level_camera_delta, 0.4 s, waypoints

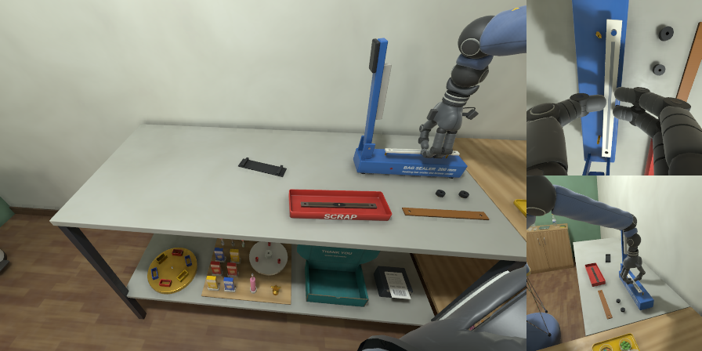R 551 488 685, 0 100 1, -9 1 -100, 10, tips 0 -23 160, 15 9 161, -15 9 161. Camera 590, 0 65 76, 100 1 0

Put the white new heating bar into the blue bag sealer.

R503509521500499500490t500509495i500496498m500491494
